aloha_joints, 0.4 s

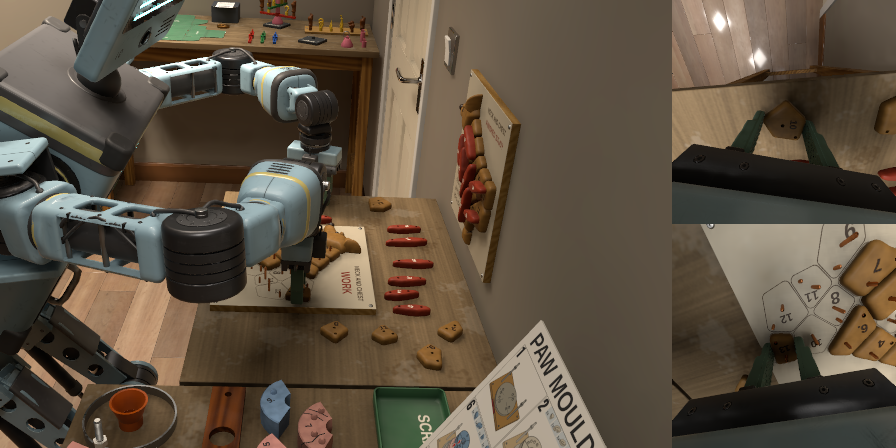R joints 130 35 -100 110 95 -83 80, 472 -133 27, 1 1 -100, 10 100 1, 29. L joints 122 51 -91 107 90 -90 -52, 500 257 17, 0 0 -100, 95 -30 0, 54. Torso joints 353. Camera 465 -1131 695, 6 88 -47, 100 -4 6
[2.122, 0.899, -1.587, 1.873, 1.576, -1.564, -0.906, 0.49, 2.275, 0.615, -1.743, 1.924, 1.666, -1.446, 1.390, 0.27, 0.353]

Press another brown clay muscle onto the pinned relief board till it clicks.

[2.124, 0.899, -1.586, 1.874, 1.577, -1.566, -0.905, 0.40, 2.273, 0.617, -1.737, 1.928, 1.670, -1.452, 1.392, 0.00, 0.353]
